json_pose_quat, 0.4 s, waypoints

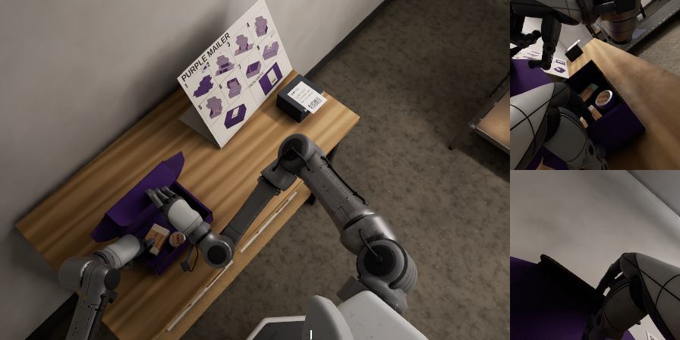R 653 -43 198, 93 1 -37, 37 1 93, 19, tips 16 27 122, 17 77 124, 7 47 80, -11 43 71. L 608 79 50, 3 -12 -99, -1 99 -12, 17, tips 16 -27 122, 18 -75 124, 5 -46 79, -11 -43 71. Base. Camera 170 115 1303, 27 -33 -90, -74 -67 2
{"right": {"position": [0.653, -0.043, 0.198], "rotation": [0.396, 0.582, 0.589, 0.397], "gripper": 0.019, "thumb": [0.016, 0.027, 0.122], "index": [0.017, 0.077, 0.124], "middle": [0.007, 0.047, 0.080], "ring": [-0.011, 0.043, 0.071]}, "left": {"position": [0.608, 0.079, 0.050], "rotation": [0.013, -0.006, 0.998, -0.061], "gripper": 0.017, "thumb": [0.016, -0.027, 0.122], "index": [0.018, -0.075, 0.124], "middle": [0.005, -0.046, 0.079], "ring": [-0.011, -0.043, 0.071]}, "base": [0.000, 0.000, 0.000]}

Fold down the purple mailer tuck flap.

{"right": {"position": [0.632, -0.045, 0.214], "rotation": [0.359, 0.595, 0.601, 0.396], "gripper": 0.018, "thumb": [0.015, 0.027, 0.122], "index": [0.018, 0.075, 0.123], "ring": [-0.011, 0.044, 0.071]}, "left": {"position": [0.607, 0.077, 0.044], "rotation": [0.000, -0.004, 0.999, -0.054], "gripper": 0.020, "index": [0.018, -0.074, 0.123], "middle": [0.006, -0.054, 0.097]}}
